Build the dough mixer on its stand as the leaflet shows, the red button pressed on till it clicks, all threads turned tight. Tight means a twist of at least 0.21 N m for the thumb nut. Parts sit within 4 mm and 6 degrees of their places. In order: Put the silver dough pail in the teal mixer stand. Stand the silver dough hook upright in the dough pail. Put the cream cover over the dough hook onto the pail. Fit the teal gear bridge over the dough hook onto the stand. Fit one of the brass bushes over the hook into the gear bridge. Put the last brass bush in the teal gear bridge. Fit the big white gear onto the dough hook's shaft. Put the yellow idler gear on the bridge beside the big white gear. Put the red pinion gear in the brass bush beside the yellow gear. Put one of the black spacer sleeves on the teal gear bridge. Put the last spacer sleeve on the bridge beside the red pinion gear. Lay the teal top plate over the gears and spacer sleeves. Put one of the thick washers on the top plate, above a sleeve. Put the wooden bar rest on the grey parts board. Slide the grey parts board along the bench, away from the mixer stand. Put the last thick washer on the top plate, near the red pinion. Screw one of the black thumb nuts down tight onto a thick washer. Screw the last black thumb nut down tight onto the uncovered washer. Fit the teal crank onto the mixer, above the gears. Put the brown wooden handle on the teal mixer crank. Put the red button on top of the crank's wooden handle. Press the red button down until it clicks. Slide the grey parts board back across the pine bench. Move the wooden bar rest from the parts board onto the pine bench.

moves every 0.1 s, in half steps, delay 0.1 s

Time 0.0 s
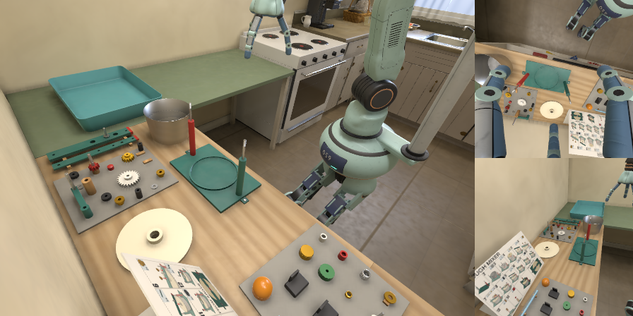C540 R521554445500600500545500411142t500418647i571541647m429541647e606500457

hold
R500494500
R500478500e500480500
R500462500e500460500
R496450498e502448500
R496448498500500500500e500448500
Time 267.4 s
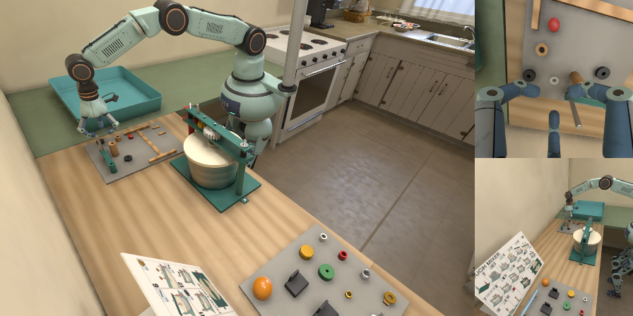C540 R376642444500600500543500410047t500469632i527515632m473516632e442547490

hold
R500512500
R502526500500500498500
R502540500
R500548500
R500550498
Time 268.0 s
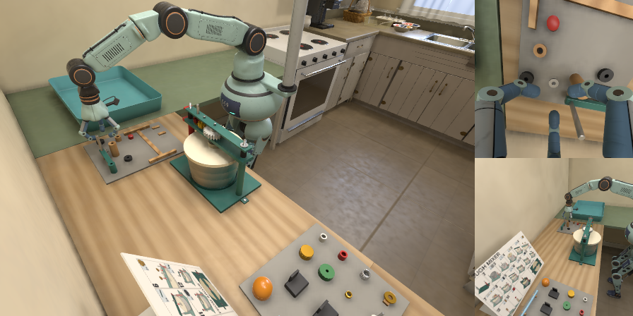C540 R376647444501600500543500410047t500469632i527515632m473516632e441551490

R502550500
R500544500
R500540500
R500532500
R500524500
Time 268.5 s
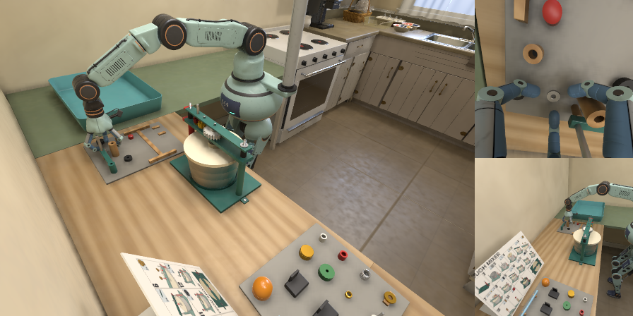C540 R376661444501600500543500410047t500469632i527515632m473516632e439561489

R500516500
R500510500
hold
hold
hold
Rm499500501
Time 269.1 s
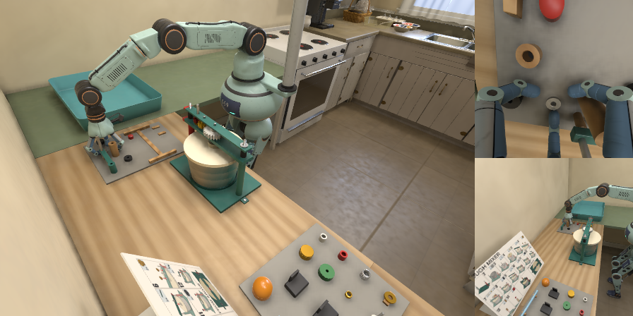C540 R376664444500600500543500410047t500469632i527516632m473516632e439563489

hold
Ri500501501
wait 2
Rt500504500i496498500m504497500
hold
Ri496497500
Rt500506500i496498500m504498500
Ri496498500m504498500
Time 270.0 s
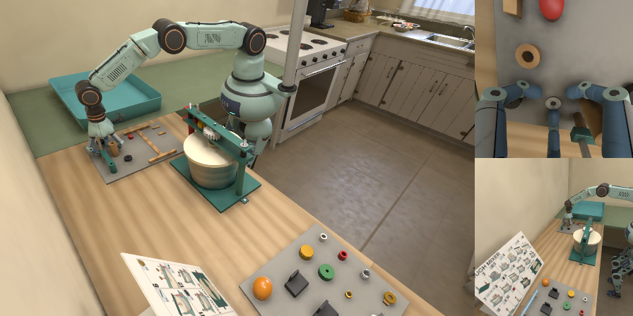C540 R376664444500600500543500410038t500473632i523513632m477513632e439563489

Ri496498500m504498500
Rt500503500i496498500m504498500
Ri496498500m504498500
Rt500503500i496498500m504498500
Rt500503500i496498500m504498500
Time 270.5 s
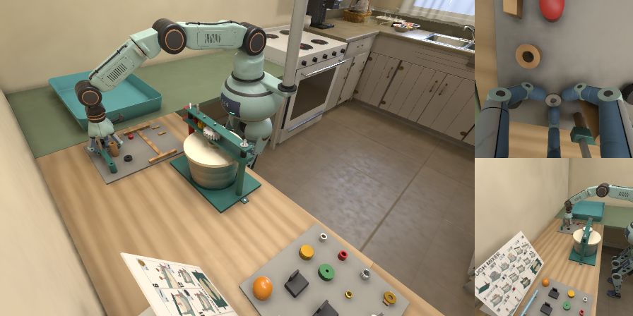C540 R376664444500600500543500410026t500479632i518511632m482511632e439563489

Rt500503500i496497500m504498500
Rt500504500i496497500m504498500
Ri496497500m504498500
Rt500500499i499499499m501499499
Rt500502498i496498497m504497497
hold
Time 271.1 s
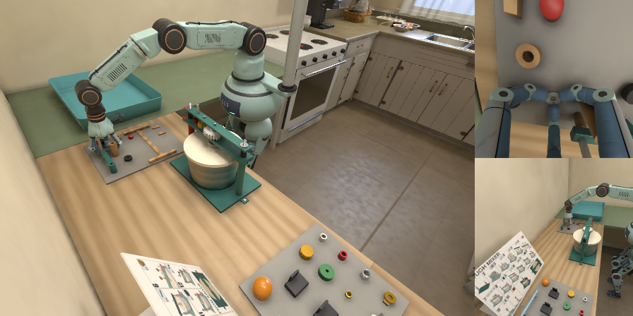C540 R376664444500600500543500410019t500481632i514508633m486509633e439563489

Rt500504498i495498497m505497497
Rt500503499
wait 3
Rt500504498i495497497m506496496
R500494500
R500484500t500505497i494496496m507495495
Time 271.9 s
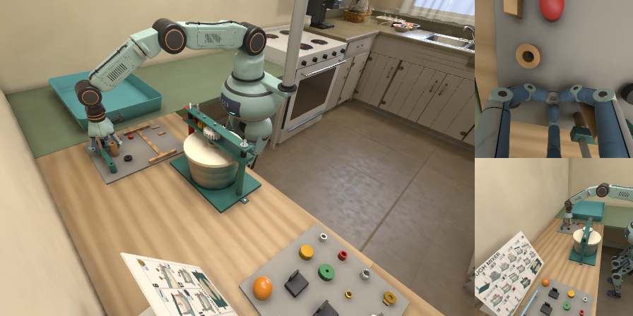C540 R376664444500600500543500410018t500482632i513508632m486509632e439563489

R500466500
R504448500
R516430500
R528416500500502500500
R550406500500506500500
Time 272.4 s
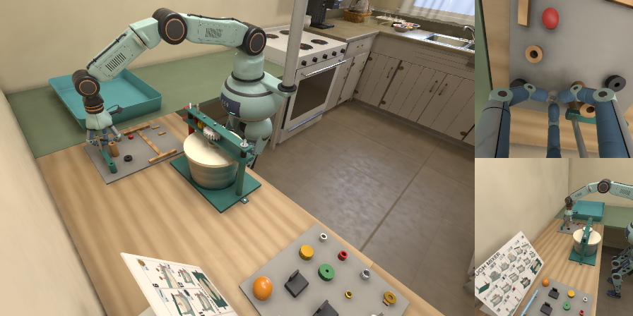C540 R378653444500600500543500410018t500481632i514508632m486508632e441552489

R570406500500506498500
R584410498500506498500
R590418498500506498500
R592422500502506498500
R596424500502506498500
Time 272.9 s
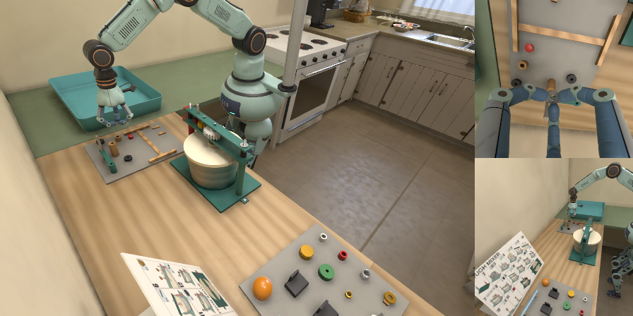C540 R397628444500600499538499407018t500481632i514508632m486508632e455522492

R598426498500506498500
R600428498500506498500
R600432498500506498500
R602432498500506498500
R604434498502506498500
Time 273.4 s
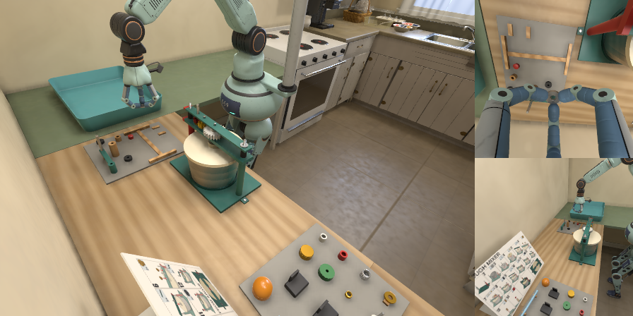C540 R426606444500600499532499405018t500481632i514508632m486508632e478498501

R606436498502506498500
R610442498500508498500
R608454498500508498500
R590490498500508498500
R566526498500506498500
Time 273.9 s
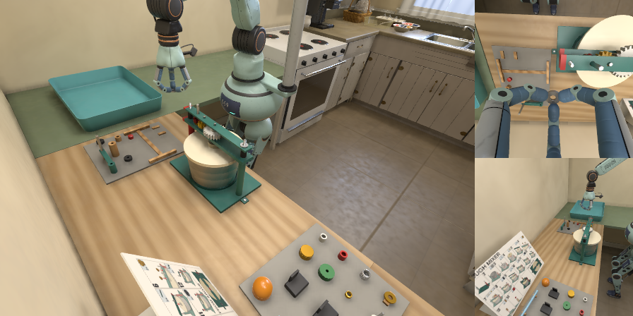C540 R453592444500600499526499403018t500481632i514508632m486508632e492488510

R536540498
R512538500500502498500
R502522500
R500506500500500498500
Rt500506497i494495496m508496495
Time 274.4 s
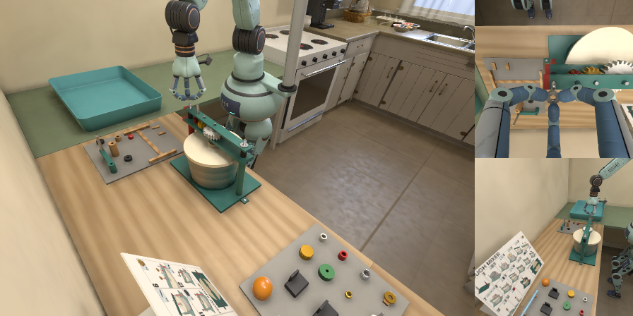C540 R462600444500600499523499403018t500481632i514508632m486508632e493488508

hold
hold
R500502500
R502506500
R504510502502500498500
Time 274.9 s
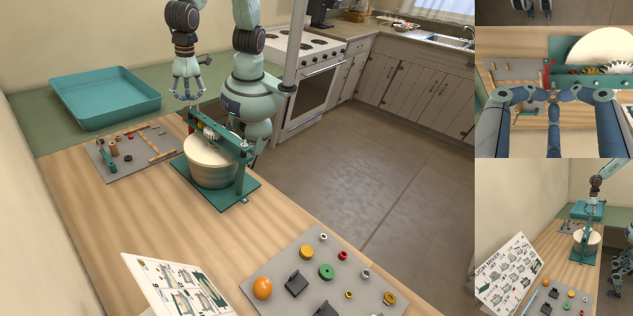C540 R462600444501600499523499403018t500482633i514508632m486508632e493488508

R506510502
R504510502
R504508502500500498500
R502506502
R500506500
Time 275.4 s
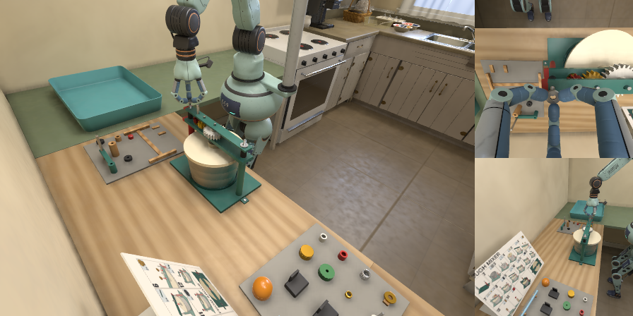C540 R463603444503600500523499403018t500482633i514508632m486508632e493489507

R500506500
R500508500
R500510500
R500498500
Rt500505497i495496497m506496497
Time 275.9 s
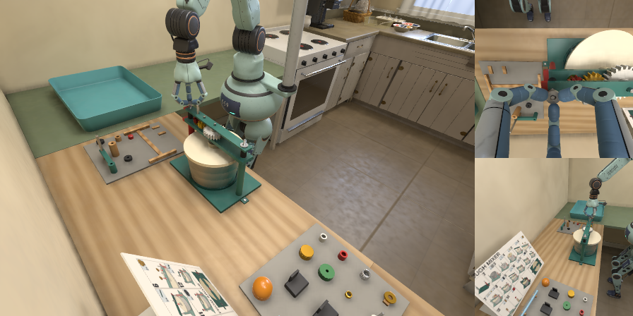C540 R463605444503600500523499403018t500482633i514508632m486508632e492490506

hold
hold
hold
hold
R502500500t500504497i496497497m504497496
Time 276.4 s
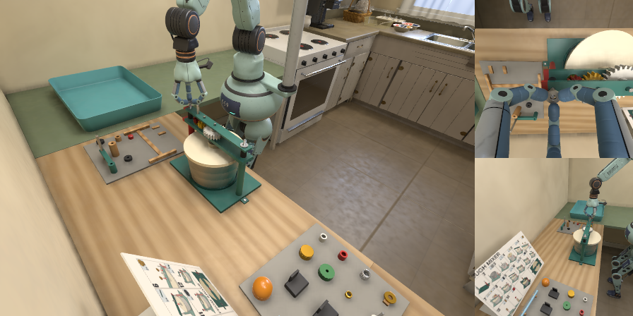C540 R463604444503600500523499403018t500481633i514508633m486508633e492489507

R502502500502500500500
R502502502
Rm504497497
Rt500505497i495496497m505496497
R500502500t500504498i496497498
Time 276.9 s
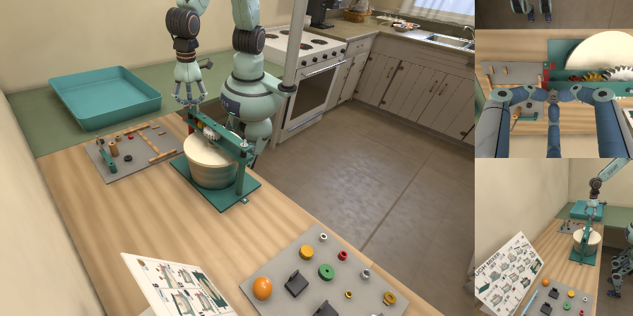C540 R463604445503600501523500403018t500482632i514508632m486508632e492490506

R500502498
R500500498t500505498i495497497
R502500498t500505497i494497496m507496496
Ri496498497m505497497
Rt500505497i495498497m506497497
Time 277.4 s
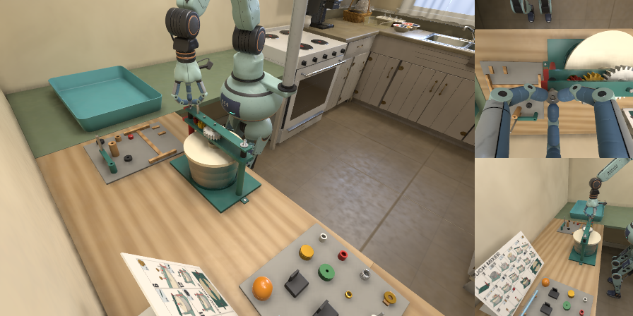C540 R463604444503600501523500403018t500481632i514507633m485507632e492490506

R504502500m507497496
Rt500506497i494497496
R504502502m508496495
hold
R502500502i494496496
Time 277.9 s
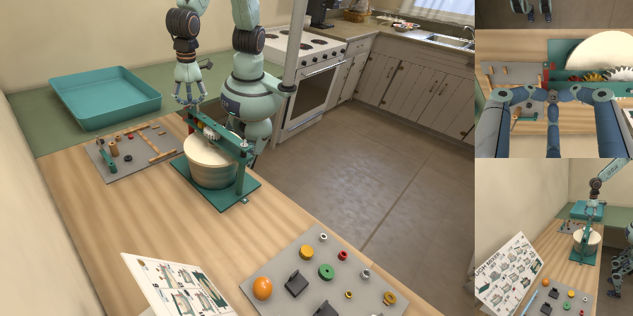C540 R463604444503600501523500403018t500482632i513508633m485507632e492490506

hold
R502502502
R500502502
hold
R502500498
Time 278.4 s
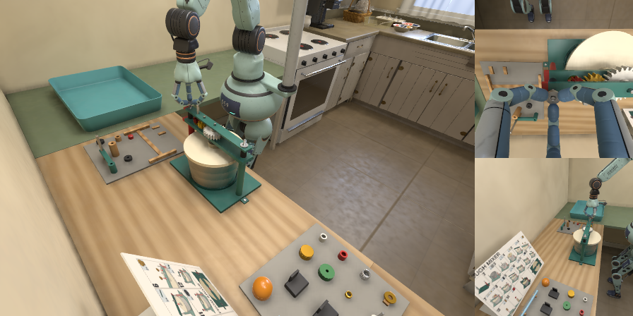C540 R463604445503600501523500403018t500482632i514508633m485508632e492490506

Rt500505497m508497496
Rm508496495
hold
hold
R502502500t500506496
R502506500500502500500
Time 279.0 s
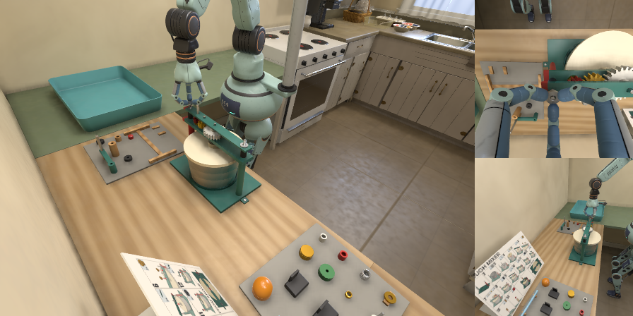C540 R463604445503600501523500403018t500482633i514507633m485508633e492490506

R502510500
R502512500
R502512500
R502512500
R502512500
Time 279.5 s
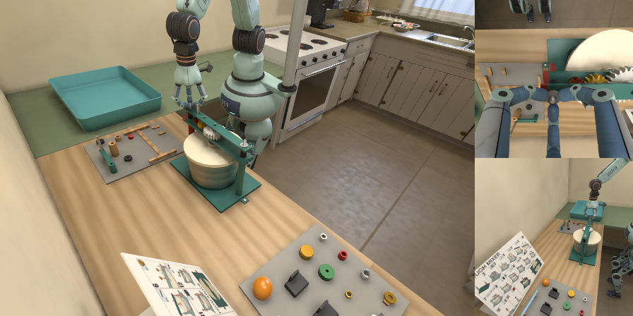C540 R463607444503600501522500402018t500482633i514507633m485508633e492490505

R502510500
R502508500
R502506500
hold
hold
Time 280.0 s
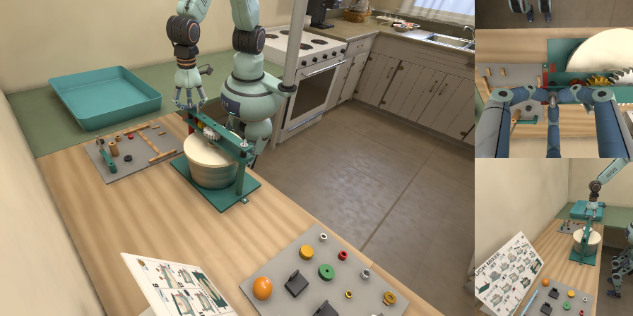C540 R463609444503600501522500402018t500482633i514507633m485508633e491491504

Rt500505497i493497496m508497496
R502500500t500503499i497498498m504499498
R502498500t500499500i501500500m499500500
Rt500497500i502501500m498501500
R500496500t500495500i504503500m496502500
R500484500t500495500i507504500m494504500
